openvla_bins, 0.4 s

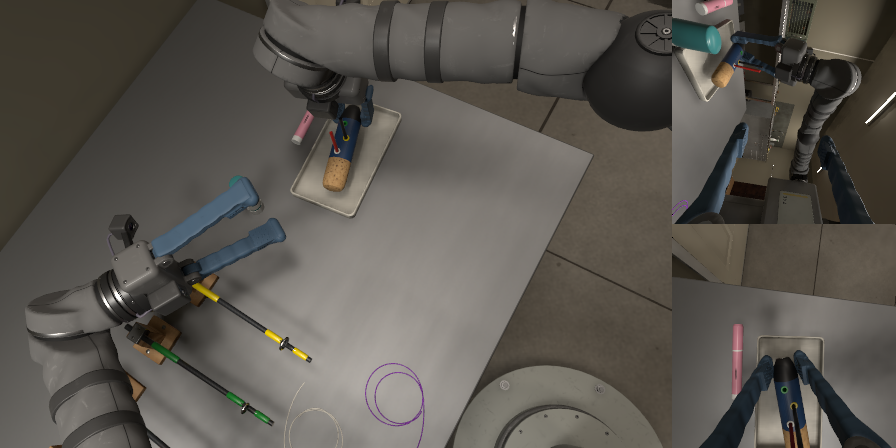R 24 -172 793, 26 10 96, 95 17 -27, 30. L -90 -10 603, 86 -51 6, -15 -36 -92, 102. Camera 1579, -15 -34 -93

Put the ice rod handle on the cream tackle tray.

129 130 132 129 129 131 0 128 128 128 128 128 128 211
